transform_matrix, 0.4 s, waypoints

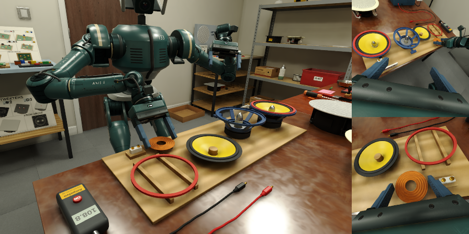R 550 -135 33, 69 14 -71, 20 -98 0, 89. L 371 243 218, 63 -41 -66, -49 -87 7, 110. Base. Camera 1054 -372 332, -81 46 -37, 48 88 4
right matrix: 0.693 0.198 0.693 0.550 0.138 -0.980 0.142 -0.135 0.707 -0.003 -0.707 0.033; gripper: 0.089
left matrix: 0.604 -0.494 0.625 0.371 -0.284 -0.867 -0.410 0.243 0.744 0.070 -0.664 0.218; gripper: 0.110
base: 0.000 0.000 0.000

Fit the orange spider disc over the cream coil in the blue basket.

right matrix: 0.693 0.202 0.692 0.551 0.141 -0.979 0.145 -0.132 0.707 -0.003 -0.707 0.043; gripper: 0.077
